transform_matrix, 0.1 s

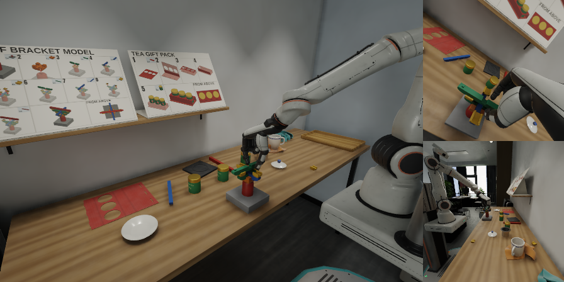R 427 284 169, 1 5 -100, 100 6 2, 15, tips 22 41 177, 22 92 178, 9 62 99, -14 58 90, -31 56 80. Base. Camera -115 841 536, 79 -52 -34, -55 -83 -1
matrix: -0.063 0.998 0.012 0.427 0.997 0.062 0.046 0.284 0.045 0.015 -0.999 0.169; gripper: 0.015; thumb: 0.022 0.041 0.177; index: 0.022 0.092 0.178; middle: 0.009 0.062 0.099; ring: -0.014 0.058 0.090; little: -0.031 0.056 0.080
base: 0.000 0.000 0.000

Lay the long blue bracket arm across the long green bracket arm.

matrix: -0.063 0.998 0.013 0.427 0.997 0.062 0.046 0.284 0.045 0.015 -0.999 0.169; thumb: 0.022 0.040 0.177; middle: 0.009 0.063 0.102; ring: -0.014 0.058 0.092; little: -0.031 0.057 0.082
